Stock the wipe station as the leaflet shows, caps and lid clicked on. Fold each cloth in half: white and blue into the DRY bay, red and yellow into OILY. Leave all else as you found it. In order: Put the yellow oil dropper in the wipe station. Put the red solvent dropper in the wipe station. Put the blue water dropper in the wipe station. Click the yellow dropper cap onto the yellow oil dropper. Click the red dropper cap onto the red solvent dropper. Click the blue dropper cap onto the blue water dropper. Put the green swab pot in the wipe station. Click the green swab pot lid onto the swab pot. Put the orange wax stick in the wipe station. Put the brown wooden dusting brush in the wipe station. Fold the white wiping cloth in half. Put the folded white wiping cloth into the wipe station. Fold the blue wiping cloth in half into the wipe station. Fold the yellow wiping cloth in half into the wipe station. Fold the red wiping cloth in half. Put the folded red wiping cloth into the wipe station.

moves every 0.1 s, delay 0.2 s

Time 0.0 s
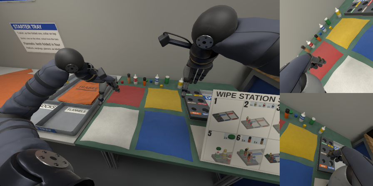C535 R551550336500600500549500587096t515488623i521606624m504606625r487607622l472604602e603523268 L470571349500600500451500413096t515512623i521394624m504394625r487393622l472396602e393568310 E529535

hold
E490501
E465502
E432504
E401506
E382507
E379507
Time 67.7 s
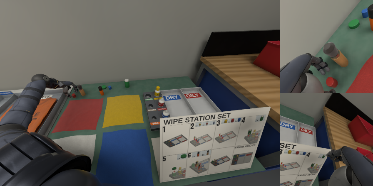C543 R607557280500600500541500591096t515488623i521606624m504606625r487607622l472604602e640544199 L379633389500600500478500402044t515483624i523424626m506424625r490460566l479461560e389590289 E524544

hold
hold
hold
Lt500495500i500505500m500504500
hold
Li500505500m500504500
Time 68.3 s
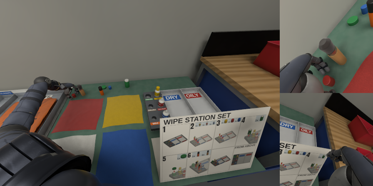C543 R607557280500600500541500591096t515488623i521606624m504606625r487607622l472604602e640544199 L379635389500600500478500402043t515482624i523424626m506425625r490460566l479461560e390591289 E524544

Lt500496500i500505500m500504500
Lt500497500i500505500m500504500
Lt500496500i500506500m500504500
Lt500496500i500506500m500504500
Lt500496500i500506500m500504500
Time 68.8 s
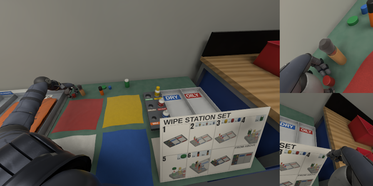C543 R607557280500600500541500591096t515488623i521606624m504606625r487607622l472604602e640544199 L379635389500600500478500402029t515476624i523433626m506432625r490460566l479461560e390591289 E524544

Lt500496500i500506500m500504501
Lt500496500i500506500m500504501
Lt500501500i500502500m500504500
Lt500501500m500506500
Li500500499m501506500
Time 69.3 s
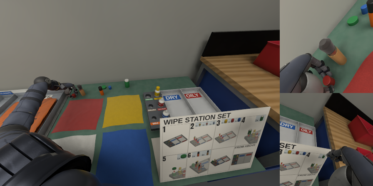C543 R607557280500600500541500591096t515488623i521606624m504606625r487607622l472604602e640544199 L379635389500600500478500402019t515473625i524439626m506438626r490460566l479461560e390591289 E524544

hold
Lt501493499i500504499m500502499
Lt501483496i499509498m499505497r500500498l500500498
Lt502474492i498513496m499510494r500500497
Lt502476492l501500497
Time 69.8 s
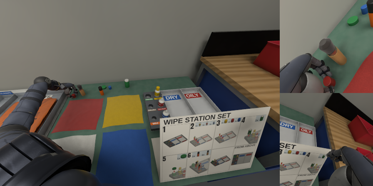C543 R607557280500600500541500591096t515488623i521606624m504606625r487607622l472604602e640544199 L379635389500600500478500402017t515473625i524441625m506441626r490460566l479461559e390591289 E524544

Lt503478493r500500497
Li497512496r500500497l501499498
Ll500500498
Lr500500497l500500498
hold
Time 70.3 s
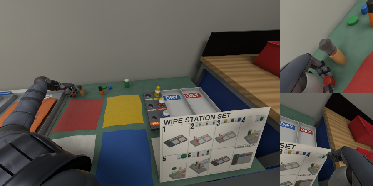C543 R607557280500600500541500591096t515488623i521606624m504606625r487607622l472604602e640544199 L379635389500600500478500402015t515471624i524441626m506442625r490460561l479460555e390591289 E524544

L500497500t502478493r500499497l500500498
L500490500
L500483499r500499498l500499498
L501477496
L504473490500501500500m499510496r499499498l500499498
L507472480500502500500
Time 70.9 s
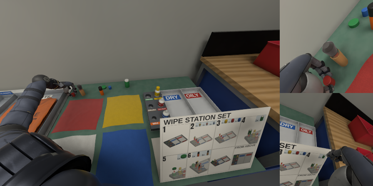C543 R607557280500600500541500591096t515488623i521606624m504606625r487607622l472604602e640544199 L379630388500600500478500402015t515471624i524441626m506442625r490459558l479460553e388589288 E524544

L510474470500503499500t502477492i497513495r499499499l500499499
L512476463499504499500t503474491i497515494m500512494r500498499
L517479462499505500500t503471489i497516493m500513493
L523481465499505500500t503470489i497517493
L531484472499505500500
